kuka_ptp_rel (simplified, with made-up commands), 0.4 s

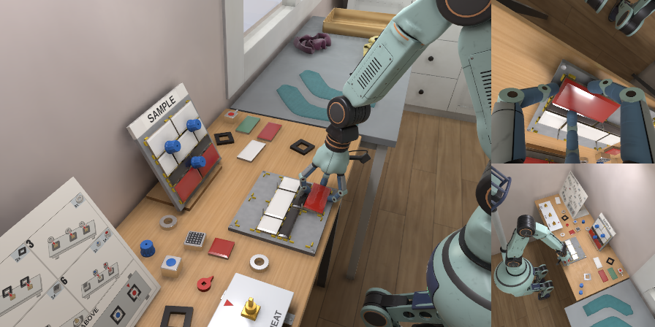R joints 15 11 133 22 20 -126, 342 -81 27, 14 4 -99, -1 100 4, 52, tips 0 -32 142, 31 15 143, -31 16 142. Torso joints 172. Base. Camera 213 735 732, 31 -73 -61, -92 -39 -1

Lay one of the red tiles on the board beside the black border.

PTP_REL {A1 0.06, A2 -0.84, A3 -0.08, A4 -0.91, A5 0.88, A6 0.92}
GRIP(60.9)
SET_thumb({thumb_x 0.0, thumb_y -6.8, thumb_z 6.0})
SET_index({index_x 6.3, index_y 2.7, index_z 4.3})
SET_middle({middle_x -7.1, middle_y 3.2, middle_z 4.9})
